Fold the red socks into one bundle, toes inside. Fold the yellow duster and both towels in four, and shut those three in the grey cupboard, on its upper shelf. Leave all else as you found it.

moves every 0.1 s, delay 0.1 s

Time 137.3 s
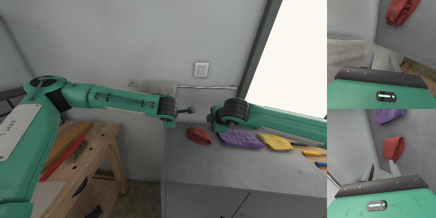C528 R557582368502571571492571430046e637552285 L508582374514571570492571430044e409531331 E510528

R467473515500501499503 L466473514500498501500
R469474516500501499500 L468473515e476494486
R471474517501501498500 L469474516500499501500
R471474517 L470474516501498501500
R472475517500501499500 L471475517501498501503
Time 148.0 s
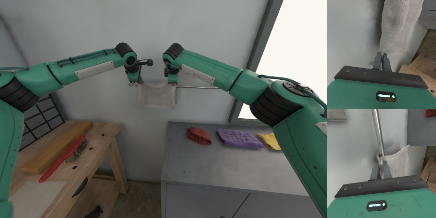C528 R514543413508570570493571430012e576531313 L464543418508571570493570429006e391526320 E510528

R501471490 L499473490
R501466487500500500500 L499467487
R501465486 L498465486e504485495
R501464485499500500500 L498464485e505483494
R501462483498500500500 L499462484499500501500e507484494
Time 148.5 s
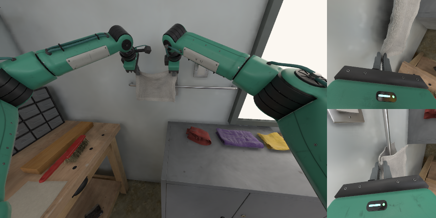C528 R514527408508571570493571430012e574524310 L462528413508571570493570429006e391521317 E510528

R500461482498500501500 L498461482497500501500e509484495
R499465480498500501500 L498465480
R500472478498500500500 L499472478498500500500
R501484474497500500500 L501484474497500501500
R503494470497500500500 L502493470497500501500
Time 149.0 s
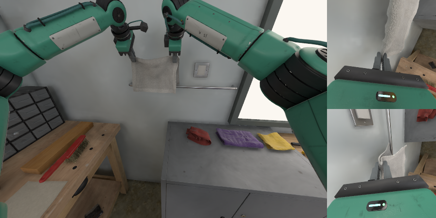C528 R514510397507574567492567426012e571514306 L461511403508574567492567427006e393513313 E510528

R507499465497500500500 L507498465497500500500e494495492
R511499460497500501500 L511499460496500500500e495493491
R514498460497500501500 L514499460496500501500
R517499464496500501500 L517499464497500501500
R518502473 L518502473497500500500
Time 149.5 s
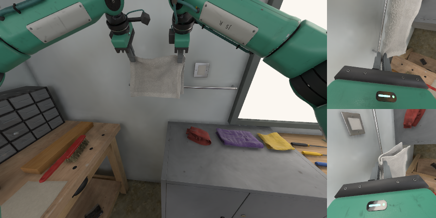C528 R519509378507577563492564423012e583512302 L466510384507577563492563423006e390510309 E510528

R519505480497500500500 L519504480497500500500
R521511484 L521510484
R523517485498500500500 L523517485498500500500e509498504
R525522486 L525522486
R526526486498500500500 L526526486498500501500
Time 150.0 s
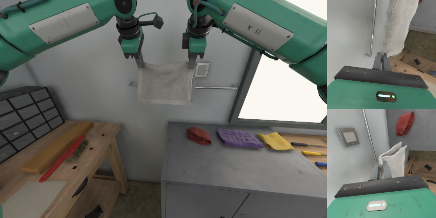C528 R529515369507580560492560421012e597515299 L477516374507580560492560421006e393508309 E510528

R526530487 L526530487
R525532489498500501500e531519493 L525532489498500500500
R525531489498500501500 L525531490
R524530489498500500500 L524530489498500500500e514503510
R523529490 L523529489e515503510
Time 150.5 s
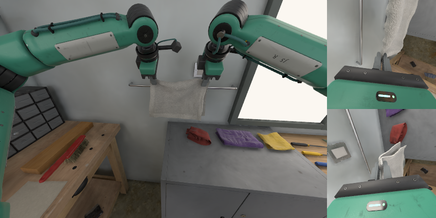C528 R543532363506581558491558419012e615524295 L490533369506581558491558419006e399509314 E510528

R523526491 L522526491e515504510
R522526492 L522526492e516504511
R522526492 L522527491e517505511
R521527492 L521526492e517505511
R521527492 L521527492e518506511
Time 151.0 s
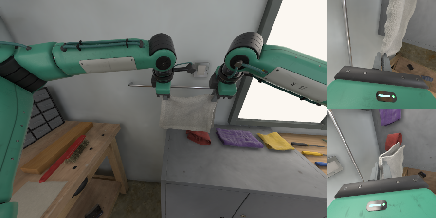C528 R555547359506582558491558419012e628535289 L503549364506582557491558419006e407510319 E510528

R521527492 L521527492e519507511
R520528493 L520528493e519508511
R518525494 L518526494e518508510
R516523495499500500500 L516523495e517507509
R512517496 L512518496
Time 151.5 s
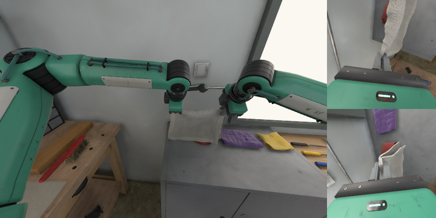C528 R566562356506582557491558419012e638545281 L514563362506582557491558419006e417513324 E510528

R508512497 L508512497
R503506498 L503506498
hold
hold
hold
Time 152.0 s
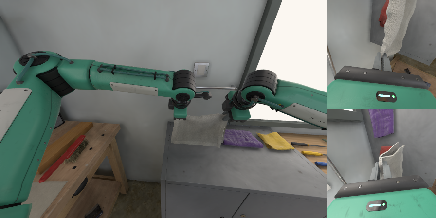C528 R570567356506582557491557418012e642548278 L517568361506582557491558419006e421515327 E510528

hold
hold
L498499499
R498499499 L497499499
L497499499
R498499499
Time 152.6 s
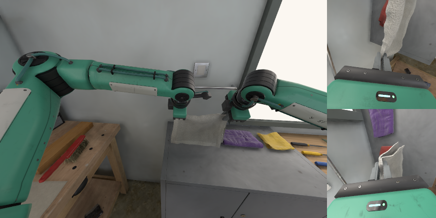C528 R569567356506582557491557418012e642548278 L516568361506582557491558419006e421515327 E510528

L499499499
hold
E499501
E485516
E462542
E440567
E433575
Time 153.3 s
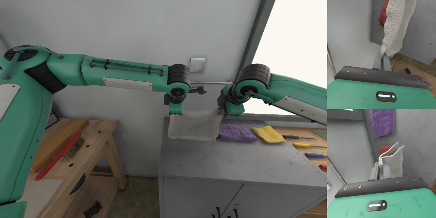C532 R562566360503582557496557418012e639547287 L509567362503582558496558418006e415514322 E507532

E446560
hold
hold
hold
hold
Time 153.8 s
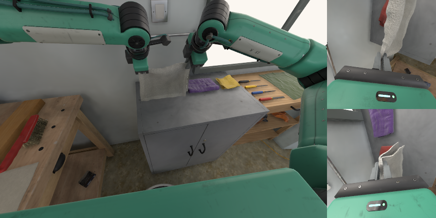C548 R527560374489582556517557420012e619541322 L475561362488582556516558420006e394508301 E492548

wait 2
R499500499 L499500499
R499507501 L499508501
R499516503 L498517503
R500525503 L498525503
R500530500 L499530499e500513508
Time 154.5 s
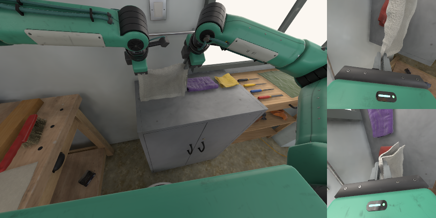C548 R526564375488582556517557420012e619543323 L474565364488582556517558420006e394510301 E492548

R501531490 L501531489e500510506
R503529480 L503529480
R505526475 L504527475
R505526474e509510493 L504526475499500499500
R505526474e509510493 L503526475
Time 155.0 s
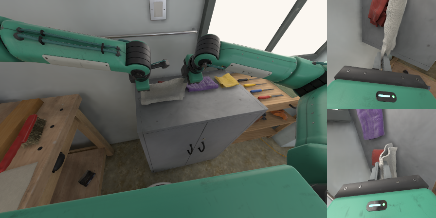C548 R527580369488582556517558420012e623551321 L475581357488581557517558420006e394515305 E492548

R504525474e510510493 L503525474
R504524474 L504524473
R504524473499500500500 L505525473499500500500
R505523473498500500500 L505524474498500500500
R505524473497500499500 L504525474496500500500e509510509
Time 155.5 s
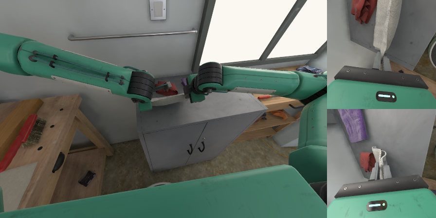C548 R530594356488582556517557420012e628556317 L478595344489582556517557420006e396520308 E492548

R505524473497500499500 L504524473496500499500e509510508
R505523474497500499500 L505523473496500499500
R505521475496500499500 L504521475497500499500
R504518478497500499500e502520496 L504519478497500499500
R502514482498500499500e502522497 L503515482
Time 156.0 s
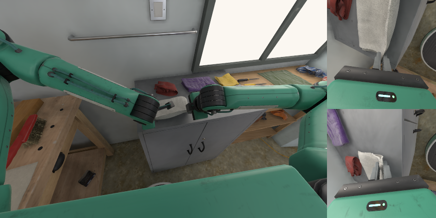C548 R533607342489585551518552417012e631562314 L480608330490585551518552417006e401526313 E492548

R501510487498500500500e500517497 L501510487498500500500
R500504493e500509498 L500505492
R500501497
hold
hold
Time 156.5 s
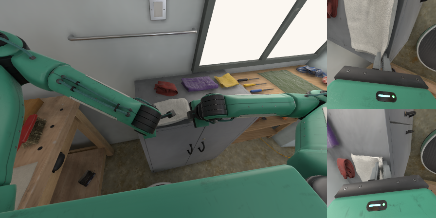C548 R534612337490587549518550415012e632569312 L482613325490587549518550415006e404529315 E492548

hold
R498490503 L499489503
R497481508501500500500 L498479508
R496472513 L496470513501500500500
R495467517501500500500 L495465517
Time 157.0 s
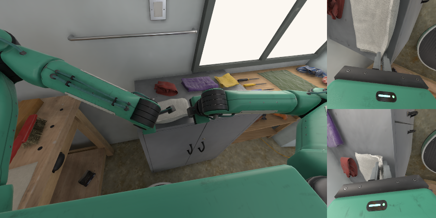C548 R534607339490586549518550415012e632568313 L481608327490587549518550415006e402527314 E492548

R494465519501500500500 L495463519501500500500e487480486
R495465519 L495463519501500500500e489481487
R495464520502500500500 L495463520502500500500e490484488
R495464521503500500500 L495464521e492486488
R495465522503500500500 L495464521502500501500
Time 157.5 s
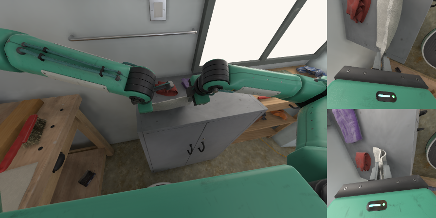C548 R531589350489586551518552416012e628560317 L479588338490585551518552416006e396517307 E492548

R495465523503500501500 L495463522503500501500
R494467524503500501500e491486507 L495464523504500500500
R494468524503500501500e489484507 L494467524503500500500
R494470525503500500500 L494469526503500501500
R494473527503500500500 L494472527
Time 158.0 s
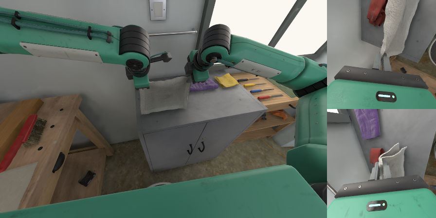C548 R529571363488583554517556419012e624551321 L476569352489583554517556419006e393510301 E492548

R494478528 L495477527502500500500
R494483526 L494481526
R495488521 L495486521
R497491515 L496490515
R498495507 L498494507e503498500
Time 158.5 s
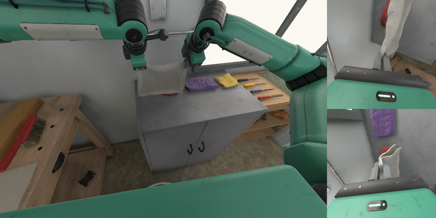C548 R526561377488582555517557419012e618548325 L473559365489582556517557420006e393509301 E492548

R499497501
hold
hold
hold
hold
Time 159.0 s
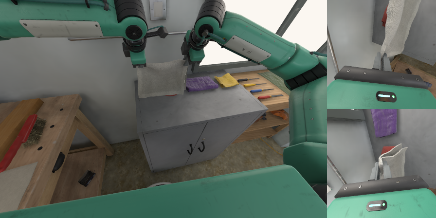C548 R526560378488582556517557420012e616547326 L473558366489582556517557420006e394508300 E492548

hold
hold
hold
hold
hold
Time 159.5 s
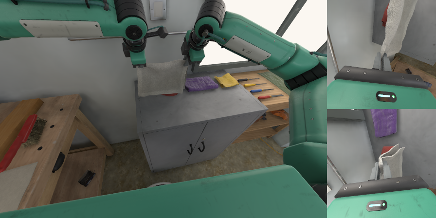C548 R526560378488582556517557420012e616547326 L473558366489582556517557420006e394509300 E492548

hold
hold
hold
hold
hold
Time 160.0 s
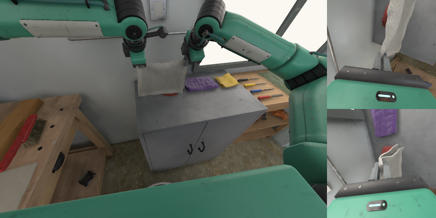C548 R526560378488582556517557420012e616547326 L473558366489582556517557420006e394509300 E492548

hold
hold
hold
hold
R499505503 L499507503
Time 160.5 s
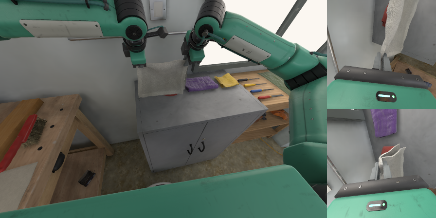C548 R526560378488582556517557420012e616547326 L473558366489582556517557420006e394509300 E492548

R498511507 L498515507
R497518508 L497523509
R497522507 L498527507
R499524502e503510499 L499530501
R501523495 L500529495
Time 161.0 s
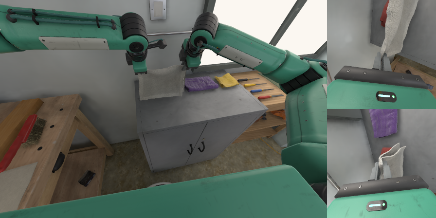C548 R525569382488582556517557420012e616551326 L472569370488582556517557420006e394514303 E492548

R502518486 L502521487
R503512479 L503514479e500502501
R504509475 L504509475e501498500
R505509473 L504509473e501500500
R504510474 L504510475
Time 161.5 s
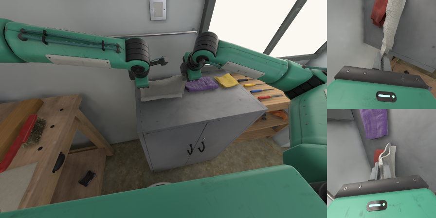C548 R527578373488582556517557420012e621555323 L474580362488582557517558420006e393517305 E492548

R504512477 L504512477
R503514478 L503514478
R503516479 L503516479
R503517479 L503518479
R504519480 L503519480
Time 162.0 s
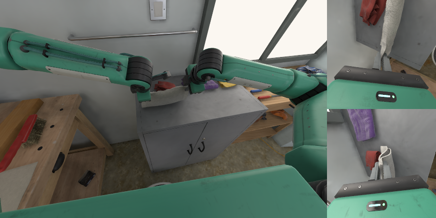C548 R529586361488582556517557420012e625559320 L477587350489582556517558420006e394518306 E492548

R504519481e507506494 L503519481e506506506
R503519481 L503519481499500500500e507505506
R503518480499500500500 L503519480
R503518480498500500500 L503519480498500499500
R502518480497500499500 L503518481497500499500
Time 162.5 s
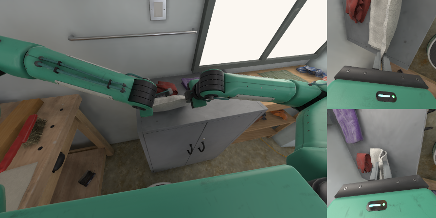C548 R531597351488582556517557419012e629563316 L479598340489582556517557419006e397521309 E492548

R502518481497500499500 L502518481497500500500
R503518481497500499500 L503518480497500500500
R504518480497500500500 L503518480497500499500
R503517482498500500500 L503517482497500499500
R502514484498500499500 L502515484
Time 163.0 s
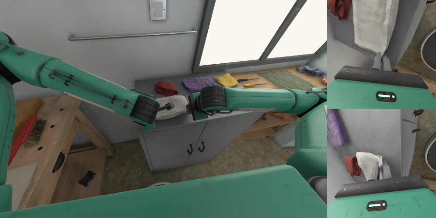C548 R533607342489585551517552417012e631568314 L480609330490585551517552416006e401527313 E492548

R502511487498500499500e502502498 L502511488498500500500
R501507491 L501508491
R500503495499500500500 L500504494499500499500
hold
R499499499
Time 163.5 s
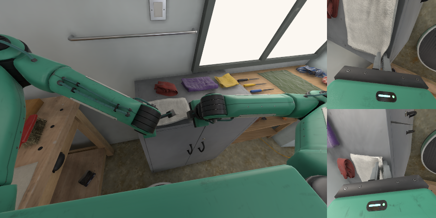C548 R534612337490587549518550415012e632570313 L481613325490586549518550415006e403531315 E492548

hold
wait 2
R499498501501500500511 L499498502500500500513
R498496504501500500523 L499496504500500500525
R498496505 L498496505
R498495503499500499500 L498495504
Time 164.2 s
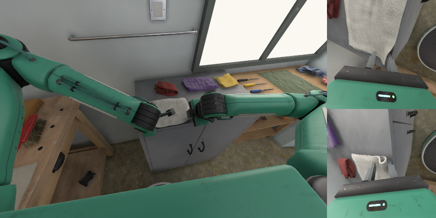C548 R534612339490586549518550415035e632570313 L481613327490587549518550415031e402531315 E492548

R499492498496499498500 L499489498496500499500e495493495
R500488494493498498505 L501483492493499498507e493488493
R501483493491496497500 L501479491491496498500e491492494
R501480494489493495503 L501477493489493497504e491494494
R500479497488490495500 L500477497489490496500e491494494
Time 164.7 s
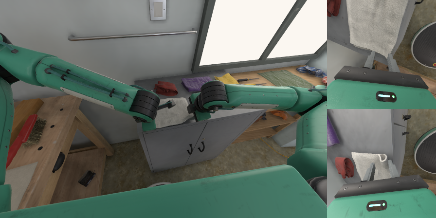C548 R534606337491592538524539411043e631566314 L482605325491592538522540411042e399527313 E492548

R500480502489489496504 L500478498490488496504e493496495
R501480507490488496500 L500480499490487496500e494498496
R501480510490488496500 L501482500490487496503e494499497
R500482513491489497500 L501486503491488496500e495501499
R500485515492490497503 L500490504492490497500
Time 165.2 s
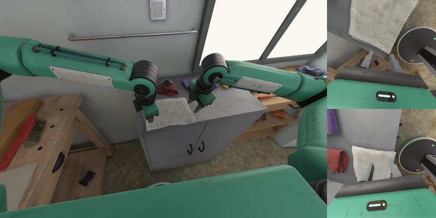C548 R535595340493598517546518413047e629559317 L482594325492598518545520413049e396524310 E492548

R500489513494492498500 L499493504494492497500
R500492510495495498500 L500496503496494498500
R500495505498498499500 L500498501
hold
L499499498500500500500
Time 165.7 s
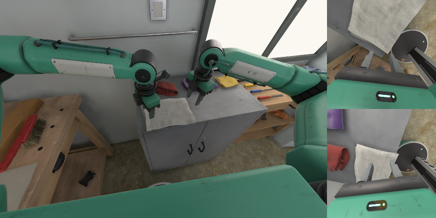C548 R535591346495600507555509417050e626557319 L483592327494599509555511417049e395526310 E492548

hold
R499499501500499500503 L500499499500499500504
R498500507500495500500 L502500499500496499500
R496500514499491500506 L504502498500492499507
R494501521499487500500 L507503498500487498500
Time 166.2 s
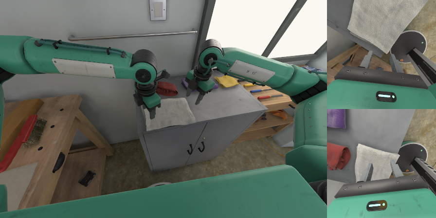C548 R535591348494600507559509420057e625557320 L483592327494599508559510420057e395526310 E492548

R492502525499484500504 L509504498501483498505
R490504526499482500500 L510505498501482498500
R489505524499481500505 L511506498500482498504
R488505520499481500500 L511507499500482498500e511501505
R488506516499482500504 L512507499500481498504e511499504
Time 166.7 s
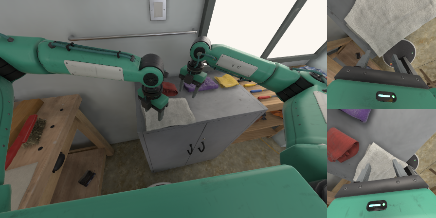C548 R530593362493600501581506442066e618559325 L489596326495600507581508442066e400526312 E492548

R488506511499482500500 L512506500500482497500e512500504
R488506507498482500500 L512507500501482497503
R486507504498482500500 L512508500501482498500
R484509501498482499505 L513509501502482498500
R480510498498482499500 L514510503502482498500
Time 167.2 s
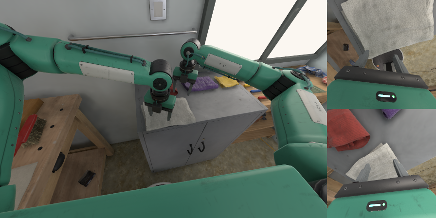C548 R523597367494600495596504473075e610561330 L496600327497600507596505474073e407525315 E492548

R476511497498482499503 L514511504502482498505
R472513496498482499500e473504512 L514512504502482498500
R469514495499482499500e471502512 L514512505503482498500
R469514495499483499500e470505511 L514512505502484498500
R472513495499485499500 L513511504502486498500
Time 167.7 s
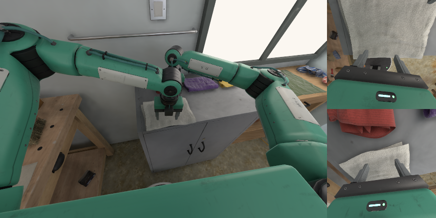C548 R509604365499600490600501508078e597563336 L504606330497599510600502508078e416527318 E492548

R477510496499489499500 L510509503502489498500
R483507496499492499503 L507506502501492499503
R491503497 L503502501
R497500498500499500500 L500500499501499500500
hold
